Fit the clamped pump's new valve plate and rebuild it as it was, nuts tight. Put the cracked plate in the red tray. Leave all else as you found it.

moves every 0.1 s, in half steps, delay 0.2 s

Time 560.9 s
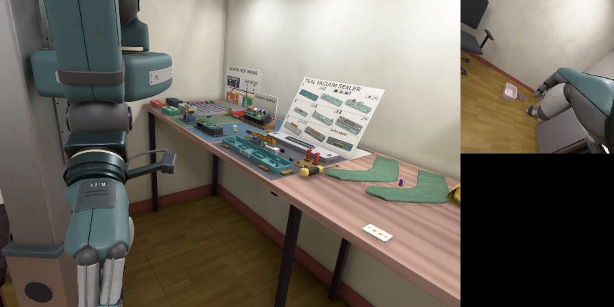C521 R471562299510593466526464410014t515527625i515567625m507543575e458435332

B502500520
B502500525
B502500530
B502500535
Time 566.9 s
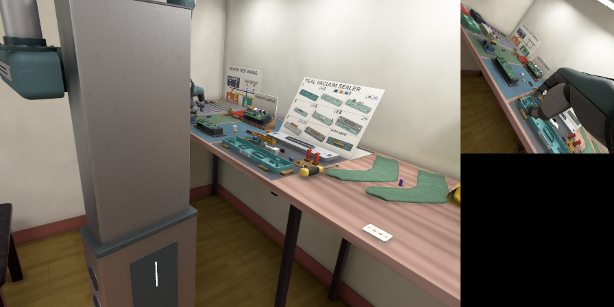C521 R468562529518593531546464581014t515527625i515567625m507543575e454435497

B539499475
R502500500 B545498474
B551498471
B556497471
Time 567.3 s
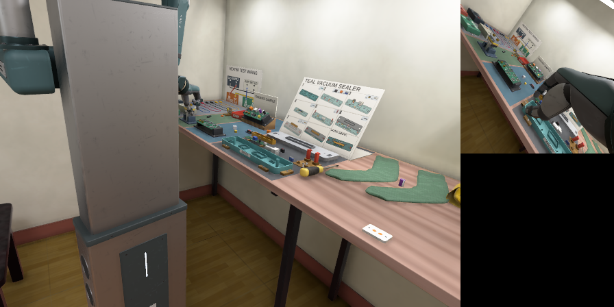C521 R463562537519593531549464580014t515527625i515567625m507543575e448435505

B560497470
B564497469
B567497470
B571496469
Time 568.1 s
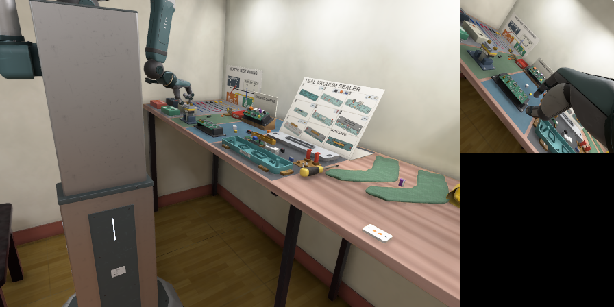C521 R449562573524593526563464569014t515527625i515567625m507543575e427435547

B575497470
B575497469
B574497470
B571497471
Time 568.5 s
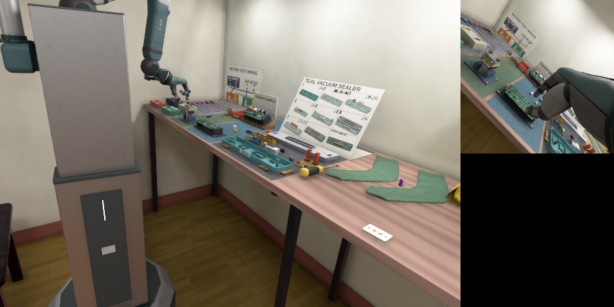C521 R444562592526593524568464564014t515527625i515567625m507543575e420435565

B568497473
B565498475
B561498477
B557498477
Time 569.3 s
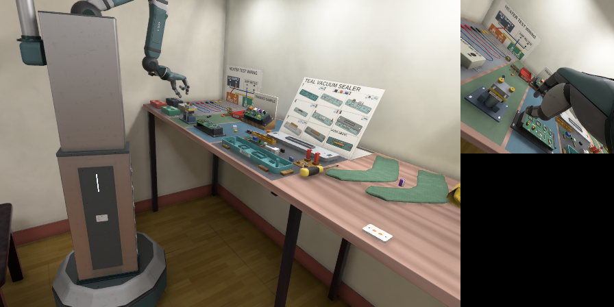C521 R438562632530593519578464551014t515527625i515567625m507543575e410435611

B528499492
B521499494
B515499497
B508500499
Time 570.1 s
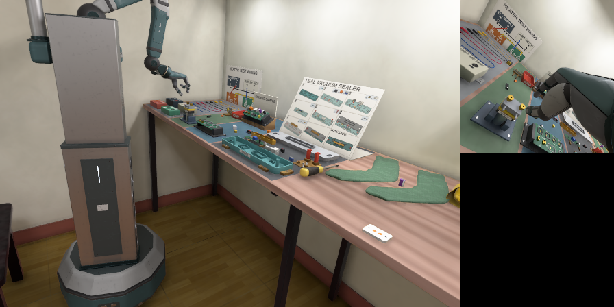C521 R437562645531593518580464548014t515527625i515567625m507543575e408435623

hold
hold
hold
hold
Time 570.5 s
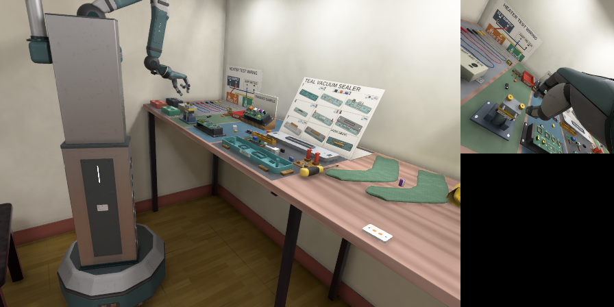C521 R437562644531593518580464548014t515527625i515567625m507543575e408435623

hold
hold
hold
hold
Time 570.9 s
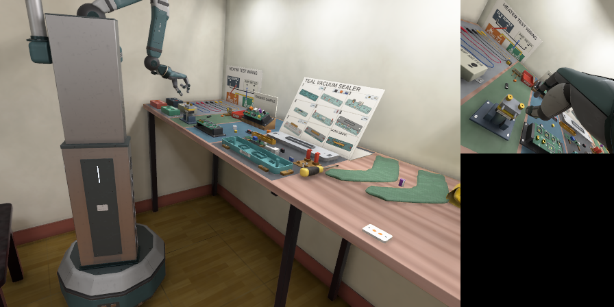C521 R437562644531593518580464548014t515527625i515567625m507543575e409435623

hold
R506504502498500504500
R512508505493500510500
R522514509489500515500
R527518512485500521500
R531522512483500523500
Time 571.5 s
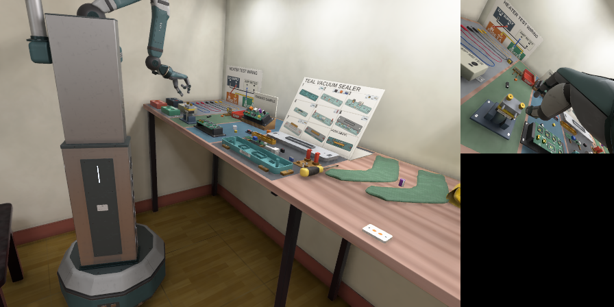C521 R438563644528595516581468549014t515527625i515567625m507543575e408434622

R531522512485500525500
R527522510487500523500
R522522507489502519500
R512522503493502514500
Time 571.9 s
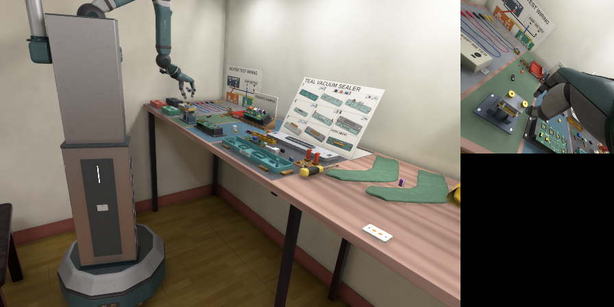C521 R444568647512599506585486551014t515527625i515567625m507543575e407432621

R504520500497504510500
R500512500
R500506500500502502500
hold
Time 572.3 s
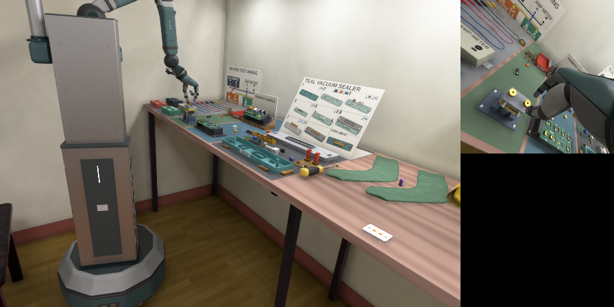C521 R446572647501600500586499550014t515527625i515567625m507543575e408433621

hold
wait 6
R502508502
R504516504
R504520504
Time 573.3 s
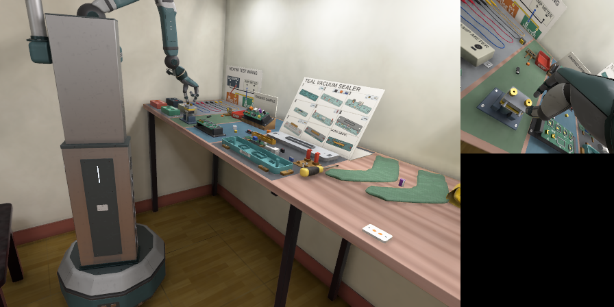C521 R446573647500600500587500550014t515527625i515567625m507543575e408434621

R500518502
R493512510500498500500
R493506520500494500500
R506504528
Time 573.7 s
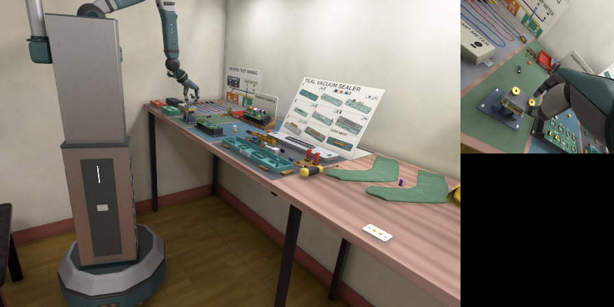C521 R446577648500600500587500550014t515527625i515567625m507543575e410438623

R522502529
R523500511
R513498487500504500500
R509498475500506500500
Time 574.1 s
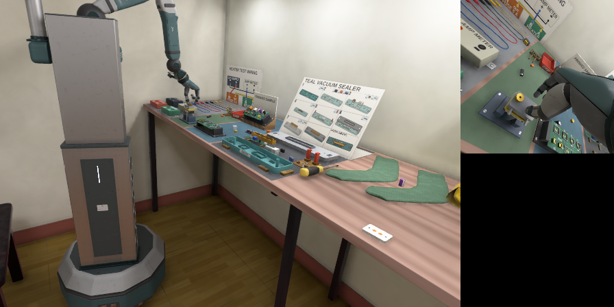C521 R448578653500600500585500552014t515526625i515567625m507543575e410439625

R512500473500506500500t495502499
R518500473500506500500t490502499
R518500471500506500500t488502499
R492498465500504498500t487509498
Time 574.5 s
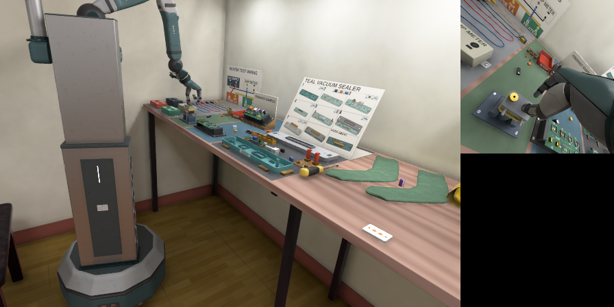C521 R450578650500600500587500549016t526525625i515567625m507543575e411439623

R454500469t494507499
R438498506500492500500t500502500
R453498549500484500500t503499501
R501500560500486500500
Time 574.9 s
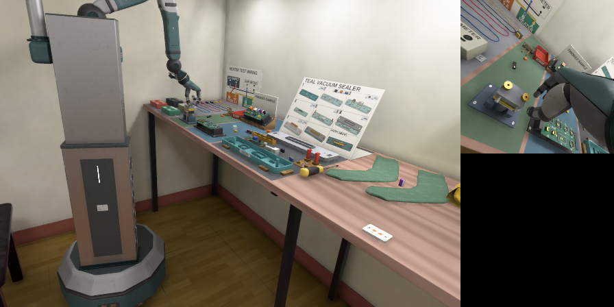C521 R446578643500600500588500547013t511528624i515567625m507543575e411438622

R540502544500496500500i501493499
R554500493500508500500t501500500i500497500
R543500448500516500500i500499500
R502498438500512500500
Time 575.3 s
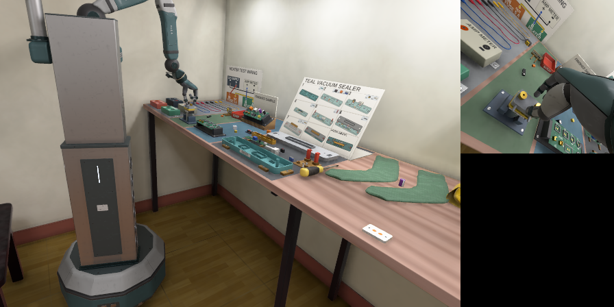C521 R446578653500600500585500553014t514526624i515568625m507543574e409439625

R464498458t492508499
R446500507500492500500t498503499
R455500551500484500500t500501500
R499500560500488500500
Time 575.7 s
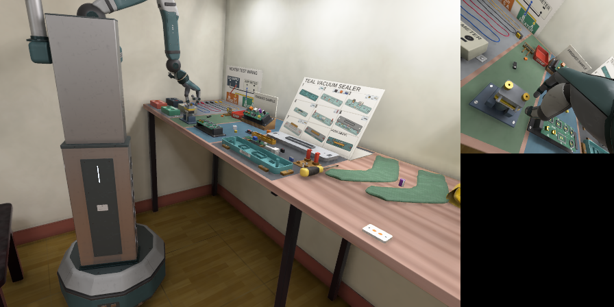C521 R446577643500600500588500547014t515527624i515567625m507543574e411437622

R538500542i501494499
R554500493500508500500i500498500
R545500451500514500500
R501498440500512500500
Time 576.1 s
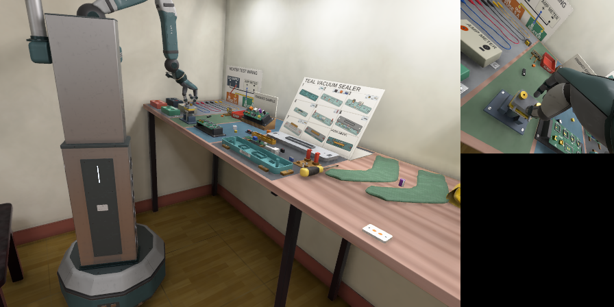C521 R446577653500600500585500553014t515527624i515567625m507543574e409438625

R464498456t491507499
R446502505500492500500t497503499
R455500551500484498500t499501500
R498500562500486500500t501500500
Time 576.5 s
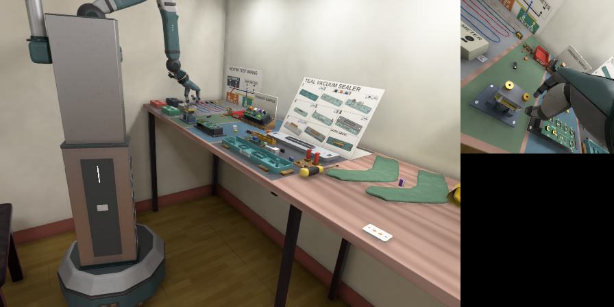C521 R447577643500600500589500546014t515526625i515567626m507543574e411438620

R538500542500496502500
R556498493500508500500
R545500449500516500500
R501500440500512500500
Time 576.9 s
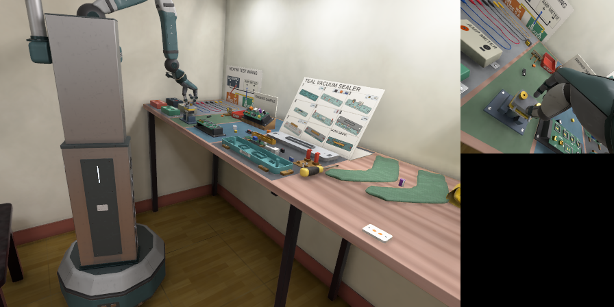C521 R446577653500600500585500553014t515527625i515567626m507543574e409438625

R464498458t491508499
R446500505500492500500t497503499
R455500551500484498500t499501500
R498500562500486500500t501500500
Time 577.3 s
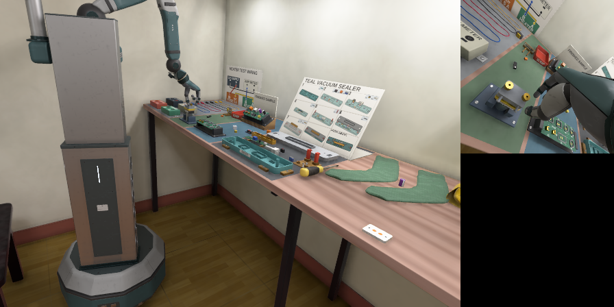C521 R447577643500600500589500547014t515526625i515567626m507543574e411438620

R538500542500496500500i501494499
R554500493500508500500
R543500448500516500500i500500499
R501498440500512500500
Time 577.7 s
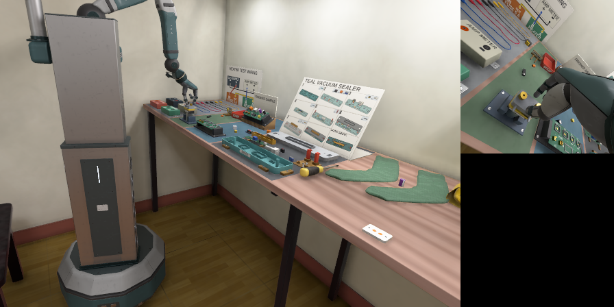C521 R448577653500600500585500552014t515527625i515567626m507543574e410439624

R469498452t491507499i500501500
R463502474500502500500t497503499
R482500491t499501500
Rt501500500
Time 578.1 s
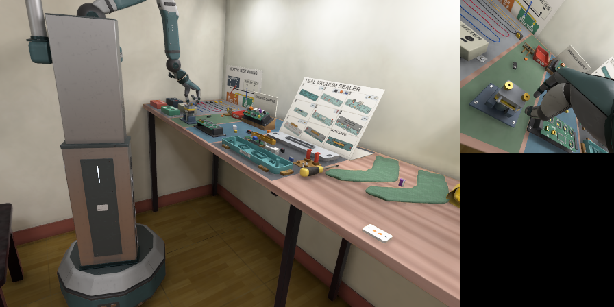C521 R448577643500600500589500547014t515526625i515567625m507543575e412437620

hold
hold
hold
hold
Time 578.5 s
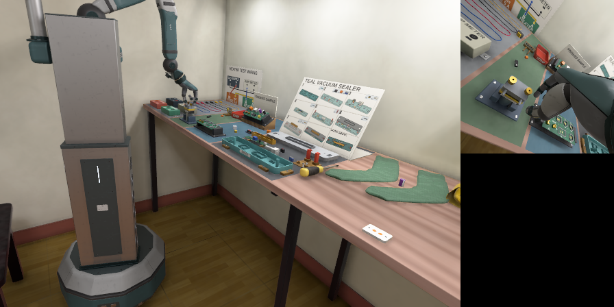C521 R446577642500600500589500546014t515527624i515567625m507543575e412437620

hold
hold
R482500533500490500500
R470500562500482500500
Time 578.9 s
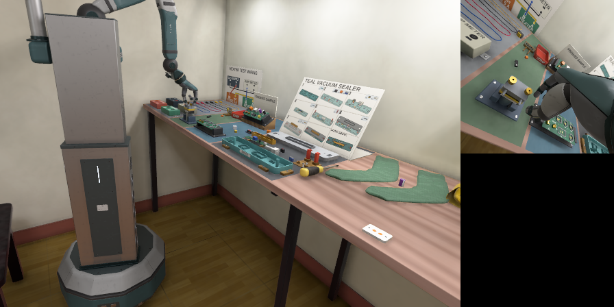C521 R445577642500600500589500546014t515527624i515567625m507543575e412437620

R498500564500486500500
R536500544500496500500i501494499
R554498493500508500500i500498500
R545500449500516500500
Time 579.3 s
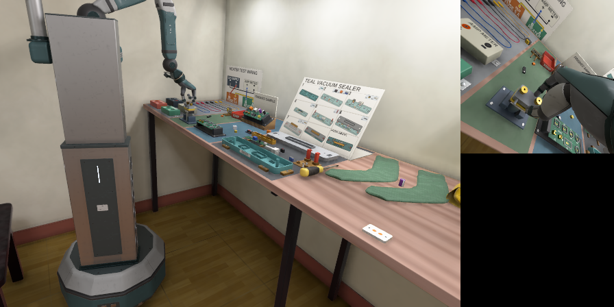C521 R444577652500600500585500553014t515527624i515568625m507543574e409438625

R502500438500512500500
R464500458t491508499
R446500507500492500500t497503499
R455500551500484500500t500501500
